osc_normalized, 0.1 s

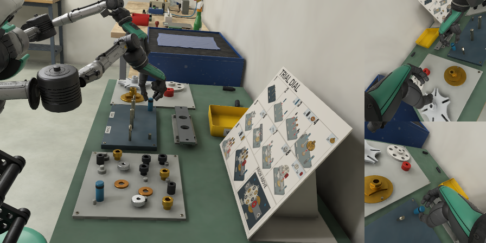R 607 154 62, -1 2 -100, 89 45 0, 22, tips 15 29 124, 24 66 125, 6 65 125, -10 41 60, -22 41 54. L 543 385 138, 0 0 -100, -89 45 0, 35, tips 15 -21 124, 23 -72 125, 6 -72 125, -10 -40 66, -21 -39 60. Base. Camera 576 -1062 505, 11 91 -40, 99 -8 9

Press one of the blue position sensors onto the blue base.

[0.027, 0.007, 0.013, 0.000, 0.000, 0.000, 0.53, 0.000, 0.000, 0.000, 0.000, 0.000, 0.000, 0.000, 0.000, 0.000, 0.000, 0.000, 0.000, 0.000, 0.000, 0.000, 0.000, 0.000, 0.000, 0.000, 0.000, 0.000, 0.26, 0.000, 0.000, 0.000, 0.000, 0.000, 0.000, 0.000, 0.000, 0.000, 0.000, 0.000, 0.000, 0.000, 0.000, 0.000, 0.000, 0.000, 0.000]
